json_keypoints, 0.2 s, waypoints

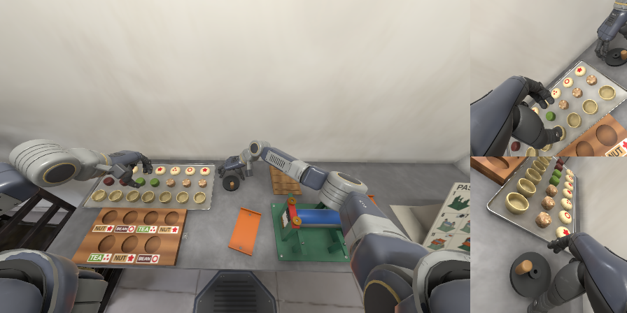R 558 17 878, 0 -1 -100, 19 98 0, 96, tips 15 -10 124, 24 104 125, 6 104 125, -10 41 66, -21 39 60. L 402 305 1102, 0 0 -100, -98 18 0, 40, tips 15 -19 125, 24 -75 126, 6 -75 125, -10 -40 66, -21 -39 60. Base. Head 0 48. Camera 112 2 1529, 67 0 -75, 0 -100 0
{"right": {"points": [558.3, 17.4, 998.1, 547.5, -40.2, 878.4, 569.3, 73.7, 877.8], "thumb": [15.1, -10.2, 123.6], "index": [23.8, 104.1, 124.9], "middle": [6.4, 103.8, 125.3], "ring": [-9.7, 40.6, 66.3], "little": [-20.9, 38.7, 59.9]}, "left": {"points": [401.4, 305.4, 1222.0, 371.9, 310.5, 1102.0, 431.3, 299.8, 1102.1], "thumb": [15.1, -19.3, 124.5], "index": [23.6, -74.7, 125.5], "middle": [5.8, -74.7, 125.4], "ring": [-9.8, -40.2, 65.9], "little": [-21.4, -39.0, 59.5]}, "base": [0.0, 0.0, 0.000], "head": [0.002, 0.839]}

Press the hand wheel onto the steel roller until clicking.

{"right": {"points": [555.5, 20.4, 984.3, 545.6, -36.4, 864.2, 565.4, 77.9, 864.5], "thumb": [15.0, -10.3, 123.6], "index": [23.6, 103.8, 125.0], "middle": [6.5, 104.0, 125.3], "ring": [-9.7, 40.7, 66.3], "little": [-20.6, 38.7, 59.9]}, "left": {"points": [401.3, 305.2, 1222.1, 371.9, 310.4, 1102.0, 431.3, 299.7, 1102.1], "thumb": [14.9, -19.4, 124.5], "index": [23.6, -75.0, 125.5], "middle": [5.8, -75.2, 125.4], "ring": [-9.8, -40.1, 65.1], "little": [-21.3, -39.0, 59.0]}, "base": [0.1, -0.2, 0.000]}
